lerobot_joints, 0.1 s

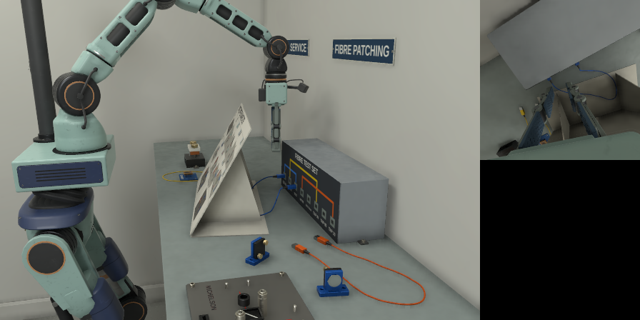R joints -17 38 -18 86 10 58 10, 580 37 157, -1 -5 -100, -22 -97 5, 32. Torso joints 406. Base. Camera 226 -1198 460, 19 95 -27, 98 -20 -1
{"j1.pos": -17.4, "j2.pos": 37.9, "j3.pos": -17.9, "j4.pos": 86.4, "j5.pos": 9.8, "j6.pos": 58.0, "j7.pos": 10.4, "grip.pos": 23, "t1.pos": 406.1, "forward.pos": 0.0, "left.pos": 0.0, "turn_left.pos": 0.0}

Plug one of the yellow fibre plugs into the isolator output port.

{"j1.pos": -19.2, "j2.pos": 36.4, "j3.pos": -21.2, "j4.pos": 86.3, "j5.pos": 9.2, "j6.pos": 61.3, "j7.pos": 18.8, "grip.pos": 23, "t1.pos": 406.0, "forward.pos": 0.2, "left.pos": 0.0, "turn_left.pos": 0.0}
